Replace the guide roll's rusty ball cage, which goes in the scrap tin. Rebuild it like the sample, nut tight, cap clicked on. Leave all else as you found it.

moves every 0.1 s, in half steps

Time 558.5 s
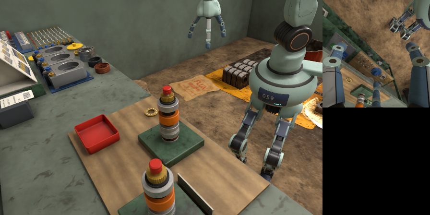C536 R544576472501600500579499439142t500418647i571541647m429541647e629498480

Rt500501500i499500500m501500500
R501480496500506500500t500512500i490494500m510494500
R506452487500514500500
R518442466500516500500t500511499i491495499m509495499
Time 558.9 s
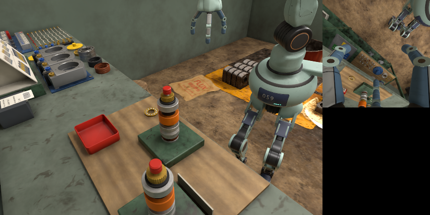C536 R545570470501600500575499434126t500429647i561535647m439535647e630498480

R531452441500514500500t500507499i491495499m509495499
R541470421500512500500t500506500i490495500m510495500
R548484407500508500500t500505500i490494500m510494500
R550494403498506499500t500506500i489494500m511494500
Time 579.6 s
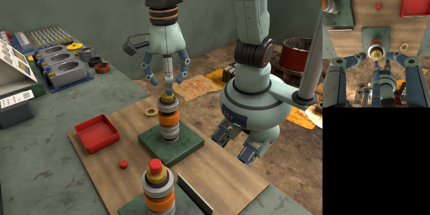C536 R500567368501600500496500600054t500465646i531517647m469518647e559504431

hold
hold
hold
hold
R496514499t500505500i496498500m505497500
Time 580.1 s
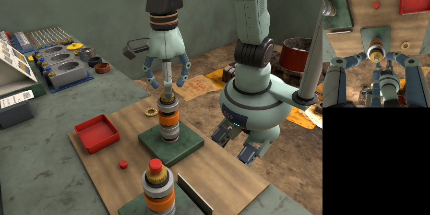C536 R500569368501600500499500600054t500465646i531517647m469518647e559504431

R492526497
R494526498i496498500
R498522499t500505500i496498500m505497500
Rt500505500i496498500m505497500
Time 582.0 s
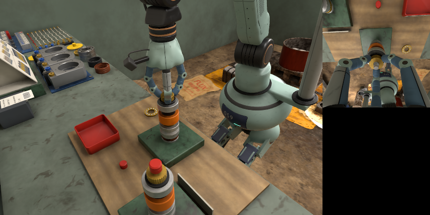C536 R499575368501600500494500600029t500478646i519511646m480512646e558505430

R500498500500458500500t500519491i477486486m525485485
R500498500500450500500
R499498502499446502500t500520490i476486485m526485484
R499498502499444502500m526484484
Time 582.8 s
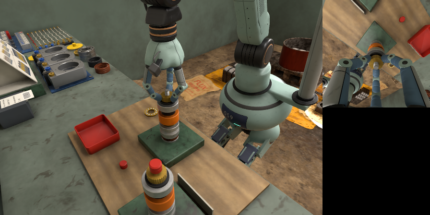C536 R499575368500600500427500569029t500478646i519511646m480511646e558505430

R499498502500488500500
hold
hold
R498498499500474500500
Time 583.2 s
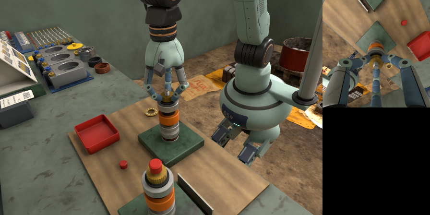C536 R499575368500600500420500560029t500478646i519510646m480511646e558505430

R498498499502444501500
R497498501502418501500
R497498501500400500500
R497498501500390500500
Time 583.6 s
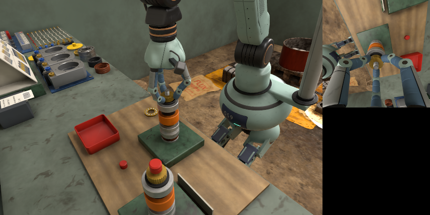C536 R499575368501600501400501509029t500478646i519510646m480511646e558505430

R497498501499388502500m528483482
R497498501499388502500
R497498501502390501500
R497498501502388501500
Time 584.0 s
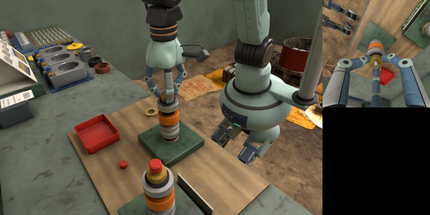C536 R499574368500600500427500432029t500478646i520510646m481511646e558505430

R497498501500388500500
R497498501500390500500
R498498499499390502500
R498498499499390502500
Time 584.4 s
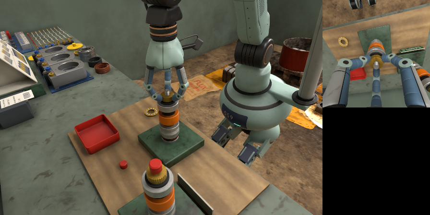C536 R499574368500600500490500400029t500478646i520510646m481512646e559504431

R498498499502390501500i472486482m527482482
R498498499502388501500
R498498499500388500500
R498498499500388500500
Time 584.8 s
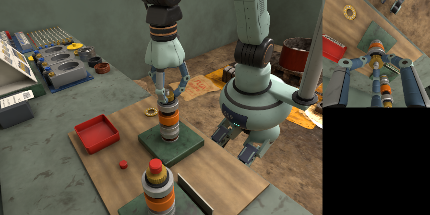C536 R499574368500600500574500432029t500478646i519511646m480511646e559504431

R498498499499390502500
R498498499499388502500
R498498499500390500500
R498498499502390501500
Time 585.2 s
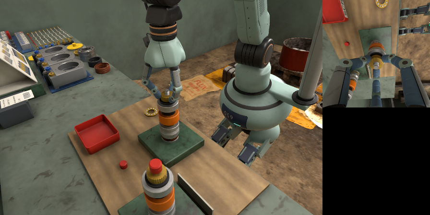C536 R499574368500600500600500509029t500478646i519511646m480511646e558504431

R498498499500398500500
R498498499500434500500
hold
R501498498499496502500
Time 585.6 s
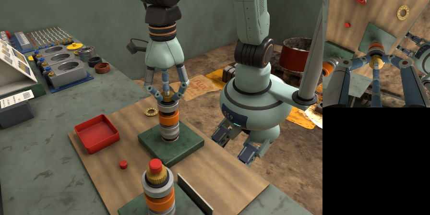C536 R499574368501600500584500555029t500478646i519511646m480511646e558505430

hold
hold
R498498499500516500500t500517492i479487488m522486488
R498498499500536500500t500506498i492495497m508495497
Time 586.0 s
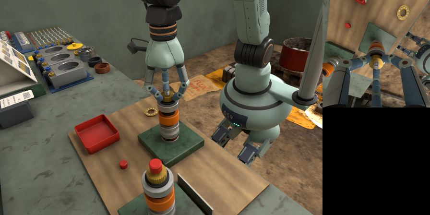C536 R499574368500600500584500554029t500478646i519511646m480512646e558504431

R500498500500568500500t500499500i500501500m499500500
R500500500500594500500t500497500i502502500m497501500
R500500500500606500500t500495500i503503500m495501500
R500500500498610499500t500494500i504504500m495502500
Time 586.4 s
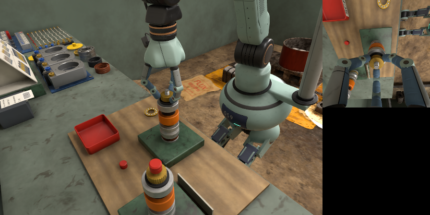C536 R499574368500600500600500502034t500476646i522512647m478513647e559504431

R500500500498610499500i504503500
R500500500500610500500
R500500500500610500500i501500500
R500500500500610500500
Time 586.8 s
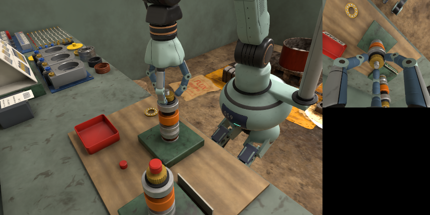C536 R499574368500600500570500429044t500470646i526515647m474515647e559504431

R500500500498610499500m501500499
R500500500498608499500
R500500500500606500500
R500500500500608500500
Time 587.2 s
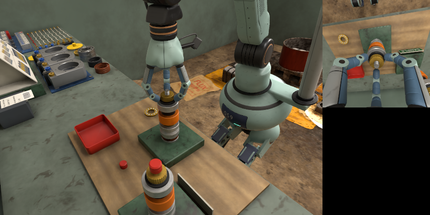C536 R499574368499600500496500400043t500470646i526515647m475515646e559504431

R500500500498610499500
R500500500498610499500
R500500500498608499500
R500500500498606499500
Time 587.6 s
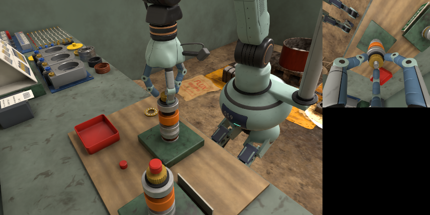C536 R499574368500600500418500442043t500470646i526515647m475515646e559504431

R499500502500608500500
R499500502501608498500
R500500500498608499500
R500500500498606499500
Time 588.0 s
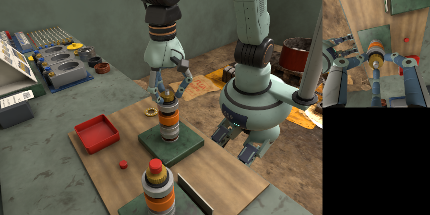C536 R499574368500600500402500519043t500470646i526515647m475515646e558504430

R502500501500610500500
R500500500500608500500
R500500500500610500500
R500500500498608499500
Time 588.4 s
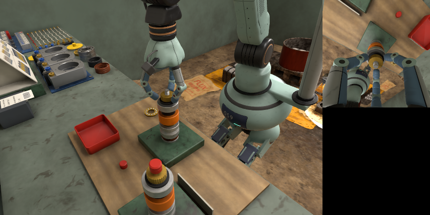C536 R499574368500600500447500585043t500470646i526515647m475515646e558505430

R500500500498608499500
R500500500500608500500
R502500501500608500500
R502500501500600500500
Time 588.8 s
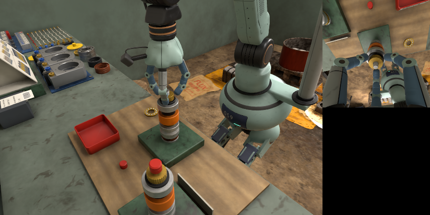C536 R499574368500600500524500597043t500470646i526515647m475515646e559504431

R500500500500564500500
R500500500500524500500
hold
R500500500
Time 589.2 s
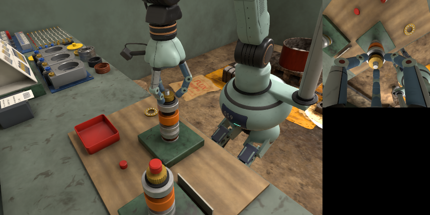C536 R499574368500600500551500586043t500470646i526515647m475515646e559504431

Rt500504500i496497500m503498500
R500500500500494500500
R500500500500488500500t500504500i496498500
R500500500500484500500t500504500i496498500m503498500
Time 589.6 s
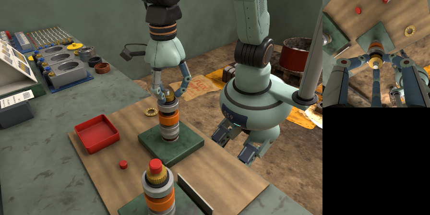C536 R499574368500600500546500589035t500474646i522512647m477513646e559504431

R500500500500480500500t500504500i496498500m503498500
R500500500500478500500t500499500i496498500m503498500
R500500500500478500500t500501500i499500500m499500500
R500500500500466500500t500508497i491494495m509496496
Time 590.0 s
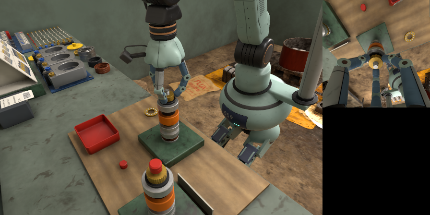C536 R499574368500600500530500596033t500475647i520512647m478512646e559504431

R500500500500448500500t500516493i483489490m518491491
R500500500500422500500t500515494i483488491
R500498500502400501500i485489492m516492493
R500498500502390501500t500514494i484488491m517491492
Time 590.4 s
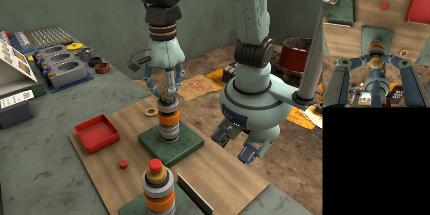C536 R499574368500600500468500595029t500477646i518511646m480511646e558504431

R502498501500388500500t500516493i481487489m519490490
R502498501500390500500t500518492i479486487m521488488
R502498501500390500500t500519491i478485486
R502498501500390500500
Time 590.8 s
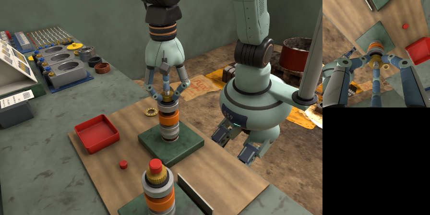C536 R499574368500600500408500540029t500477646i519511646m481512645e558504431

R501498503500386500500m521487488
R501498503502390501500
R501498503502390501500
R501498503502390501500
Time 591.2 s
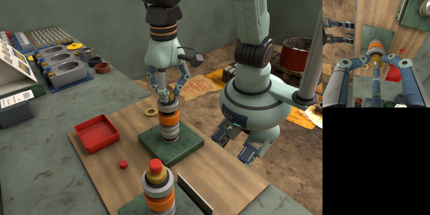C536 R499574368500600500409500459029t500477646i519511646m481512645e559504431

R499498502500386500500
R499498502500390500500
R499498502502388501500
R499498502502388501500
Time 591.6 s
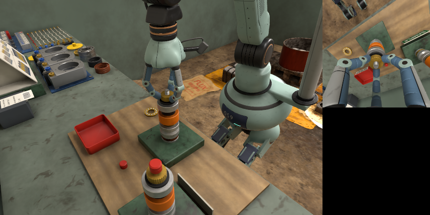C536 R499574368500600500469500405029t500477646i519511646m481512645e559504431

R499498502500388500500
R499498504500390500500
R499498504501388503500
R499498502501388503500
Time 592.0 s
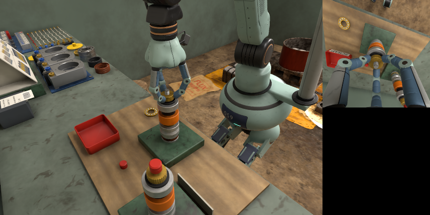C536 R499574368500600500540500408029t500477646i519511646m481512646e559504431

R499498502500388500500
R497498501500388500500
R497498501502388501500
R499498502501390503500
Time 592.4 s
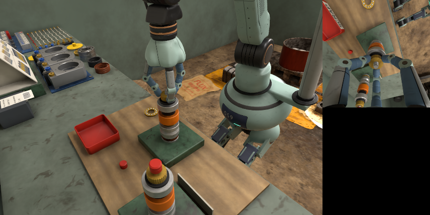C536 R499574368500600500598500478029t500477646i519511646m481512646e559504431

R497498501499390502500
R497498501500390500500
R497498501500398500500
R500500500500434500500
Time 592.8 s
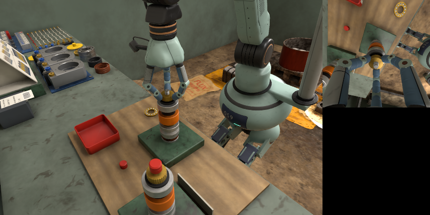C536 R499574368501600500586500551029t500477646i518511646m480512646e559504431

R500500500500476500500
hold
hold
R500498500499516502500t500514494i484487490m516490491
